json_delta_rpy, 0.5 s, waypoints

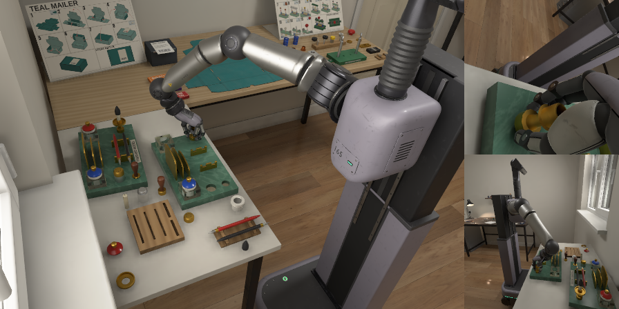R 326 -480 40, -1 0 -100, -81 58 0, 18, tips 15 22 104, 20 54 105, 6 53 105, -8 36 47. Base. Camera 686 493 854, -35 -67 -65, -90 42 6

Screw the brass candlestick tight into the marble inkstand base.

{"arm": {"position": {"x": -0.4, "y": -1.3, "z": -0.4}, "rotation": {"roll": 0.4, "pitch": -0.3, "yaw": -24.6}, "grip": 0.31, "thumb": {"thumb_x": -0.3, "thumb_y": -3.3, "thumb_z": 0.3}, "index": {"index_x": 0.3, "index_y": 4.3, "index_z": 0.0}, "middle": {"middle_x": -0.3, "middle_y": 4.2, "middle_z": 0.4}, "ring": {"ring_x": 0.0, "ring_y": -0.4, "ring_z": 0.4}}, "base": {"forward": 0.0, "left": -0.1, "turn_left": 0.0}}
